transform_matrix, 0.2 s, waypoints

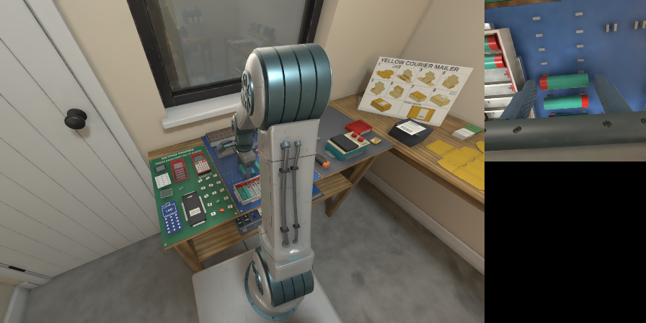R 455 -65 26, 0 0 -100, 100 7 0, 76. Base. Camera -2 121 586, 64 -25 -72, -37 -93 0
matrix: -0.072 0.997 -0.001 0.455 0.997 0.072 -0.001 -0.065 -0.001 -0.001 -1.000 0.026; gripper: 0.076
base: 0.000 0.000 0.000

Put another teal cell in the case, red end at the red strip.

matrix: -0.064 0.998 -0.003 0.455 0.998 0.064 -0.001 -0.065 0.000 -0.003 -1.000 0.026; gripper: 0.053
base: 0.000 0.000 0.001
